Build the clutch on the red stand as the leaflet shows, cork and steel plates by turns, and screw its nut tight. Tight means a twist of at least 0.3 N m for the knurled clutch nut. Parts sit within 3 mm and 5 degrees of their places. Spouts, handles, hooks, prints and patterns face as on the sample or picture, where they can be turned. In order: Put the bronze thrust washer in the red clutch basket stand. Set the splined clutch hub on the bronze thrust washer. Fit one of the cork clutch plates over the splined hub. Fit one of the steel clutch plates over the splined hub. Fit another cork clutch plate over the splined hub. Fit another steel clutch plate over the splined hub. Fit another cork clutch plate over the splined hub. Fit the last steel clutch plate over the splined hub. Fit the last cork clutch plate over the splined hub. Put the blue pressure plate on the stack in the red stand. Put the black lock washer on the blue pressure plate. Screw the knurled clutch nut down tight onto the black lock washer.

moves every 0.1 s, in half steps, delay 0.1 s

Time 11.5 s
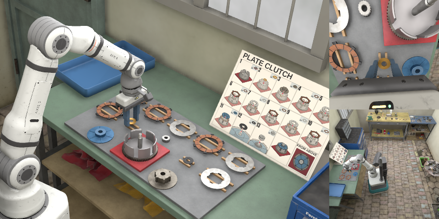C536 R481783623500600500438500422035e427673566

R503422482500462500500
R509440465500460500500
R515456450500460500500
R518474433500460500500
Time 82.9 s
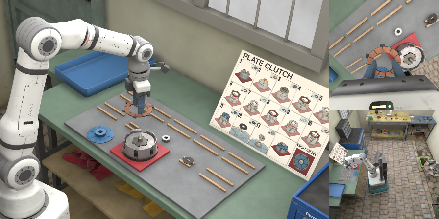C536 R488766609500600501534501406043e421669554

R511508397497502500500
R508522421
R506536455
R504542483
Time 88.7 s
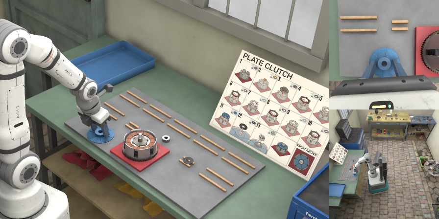C536 R455790611519595524579500439049e406667546

R500500500500500500460
R500500500500500500460
R500500500500500500460
hold
R500500500500500500460
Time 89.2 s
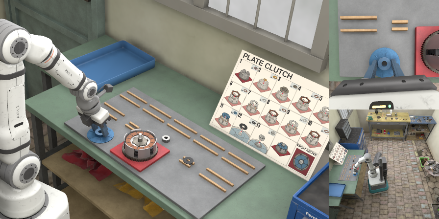C536 R455790611519595524579500439038e406667546

hold
R500498500
R500486500
R500468500
R502444499502502499500
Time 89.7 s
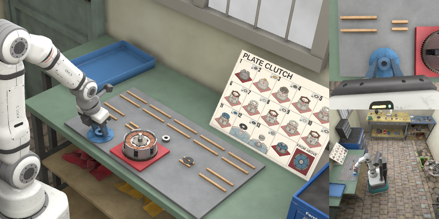C536 R455789611519595524579500439038e404666544

R502424499502504499500
R509410495500508500500
R518410487498510501500
R543424473500516500500
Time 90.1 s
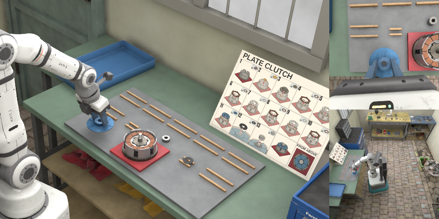C536 R456773610520595524577500436038e396667534

R566444460500520500500
R584468450500522500500
R590486445500522500500
R593496442499522498500
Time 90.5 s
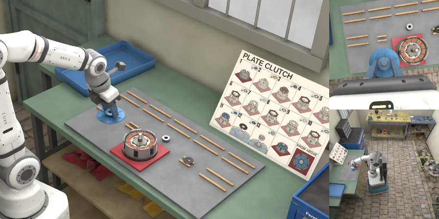C536 R470763602522595522568501426038e395667534

R591502444499522498500
R580512451499520498500
R566522460499516498500
R541528474499512498500
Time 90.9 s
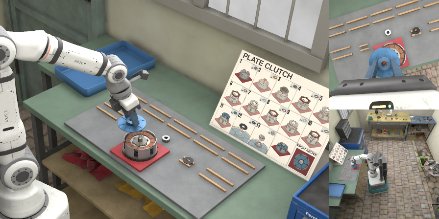C536 R487764592525595518556501417038e402666540

R521526487500508500500
R505516496
hold
hold
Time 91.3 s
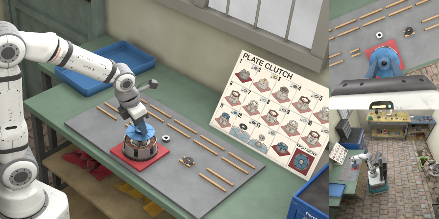C536 R491768589526595517552501415038e405666541

hold
hold
R500508500
R498514501
R498520501
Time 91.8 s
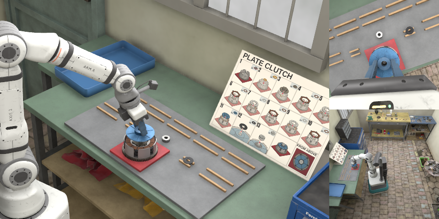C536 R491770589526595516552501415038e406666542

R500522500
R500526500
R500526500
R500522500
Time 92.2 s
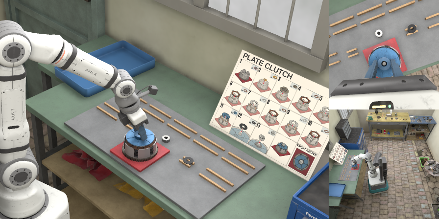C536 R491775589526595516552500415038e409667543

R500516500
R500508500
hold
hold
R500502500500500500512
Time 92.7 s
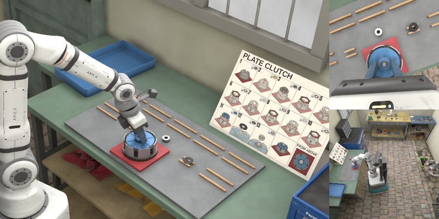C536 R491777589526595516552500415038e410667544

hold
hold
hold
hold
hold
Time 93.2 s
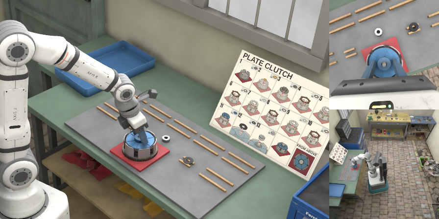C536 R491777589526595516552500415050e410667544

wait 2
R500490500497494500496
R500480500497488500500
R498464501496480501500
R499454498496472501500
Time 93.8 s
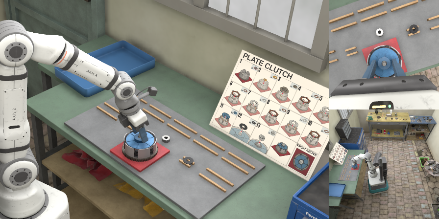C536 R491773589525595517559499419046e408667543

R504452499493466501500
R510458496493462501500
R524476494493462501500
R537494491493462501500
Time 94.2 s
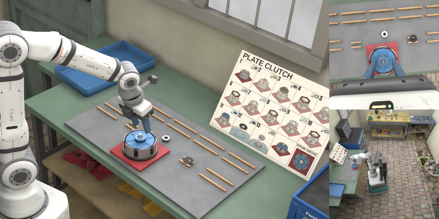C536 R493765589520596518578496437046e407667542

R545506490490462501500
R546508489492462499500
R545508487493462501500
R546508486493462501500
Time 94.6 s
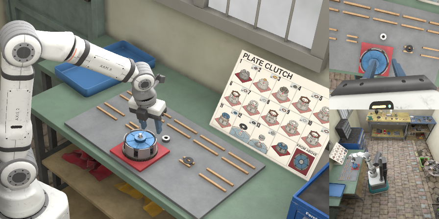C536 R503766587515597517592493460046e417668546

R548508487493460501500
R546506489492460499500
R546506489492462499500
R548508487492462499500
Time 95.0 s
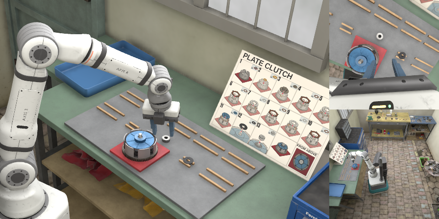C536 R512768584510598515599492488046e427670548

R548508485493462501500
R546508486493462501500
R546506489493462501500
R546508489492462499500
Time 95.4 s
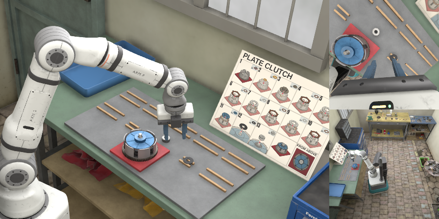C536 R522769582505599512599493515046e438674550

R545510487492462499500
R542512487493462501500
R533518489493462501500
R525528492493462501500
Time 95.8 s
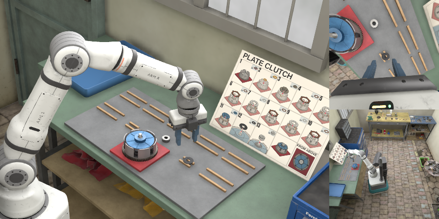C536 R530772579502600507591495542046e447678552

R514538495492462499500
R507544496492464499500
R502546499493466501500
R499540498494468500500
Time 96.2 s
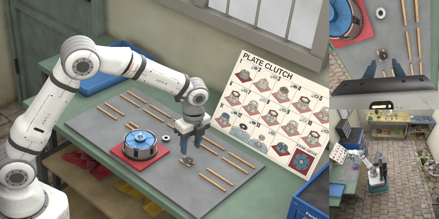C536 R532781579500600502577498564046e452681554

R499532498497476500500
R499520498497484500500
hold
hold
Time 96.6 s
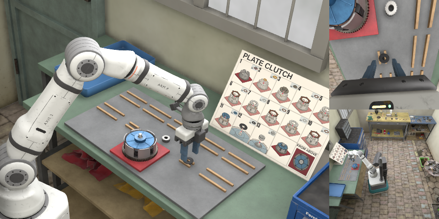C536 R532785578500600500568500573046e454683555

hold
R500500500
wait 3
R497508503
R495516504
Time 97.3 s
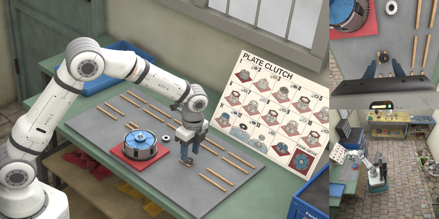C536 R532786579500600500568500573046e454683555

R495522504
R497520503
R498518501
R498514501
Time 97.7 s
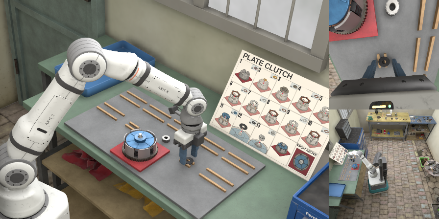C536 R531790579500600500568500573046e455684556

R500510500
hold
hold
hold
R500498500500500500483
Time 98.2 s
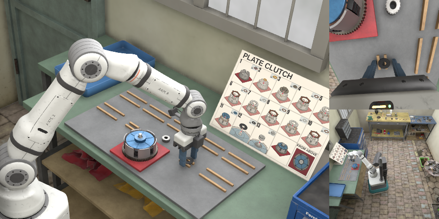C536 R531791579500600500568500573046e456684556

hold
hold
hold
hold
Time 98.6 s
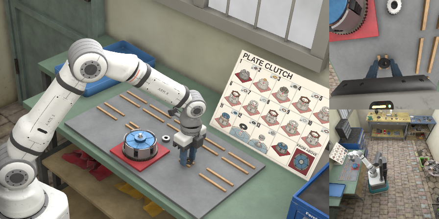C536 R531791579500600500568500573034e456684556

hold
R503492503500500500493
R503478503500500500504
R503456503502496499500
R501434502502492499500
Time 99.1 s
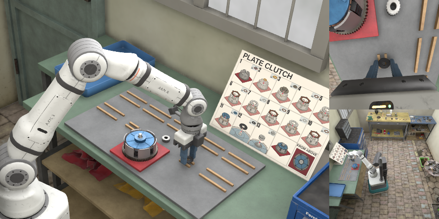C536 R531787579500600500567500574034e454683555

R493420501500490500500
R481414506500486500500
R457422511500484500500
R432440517500482500500
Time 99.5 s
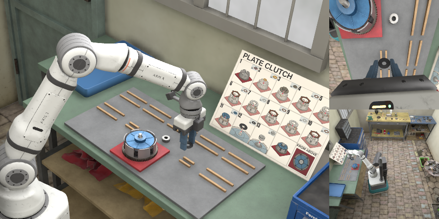C536 R527771580500600500560500580034e445678553

R414464523498484501500
R403484526498484501500
R401494526501486502500
R399498525501486502500
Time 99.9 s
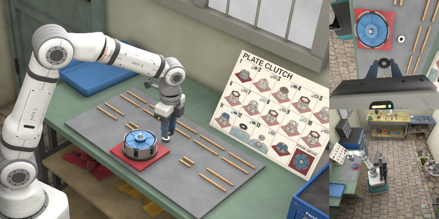C536 R508766585500600500551500586034e430671551

R408504522501486502500
R422516520500486500500
R447524515500486500500
R470526508498488501500
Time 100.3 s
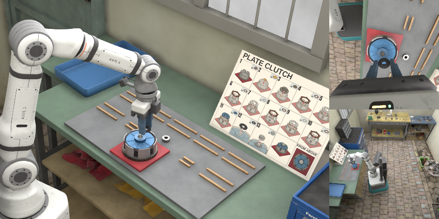C536 R492769589501600500542500591034e419668549

R489522502
R498512501501498502500
hold
hold
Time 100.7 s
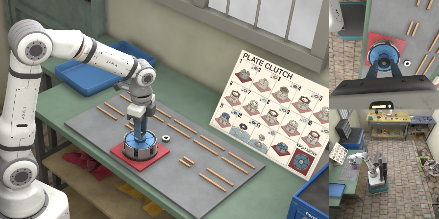C536 R491772589500600500539500592034e420669550

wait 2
R499506498
R497512497
R497518497
R500516500
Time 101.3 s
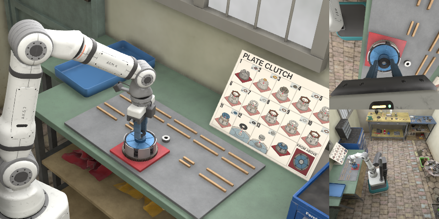C536 R490773589500600500539500592034e420669550

R500510500
R500504500
hold
hold
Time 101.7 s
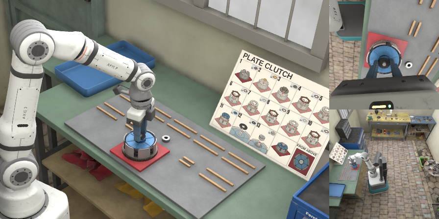C536 R491775589500600500539500592034e421669550

R500500500500500500512
hold
hold
hold
hold
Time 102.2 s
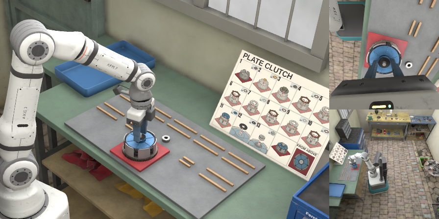C536 R491775589500600500539500592046e421669550

hold
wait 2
R500482500500496500494
R503464503500494500500
R520452517500488500500
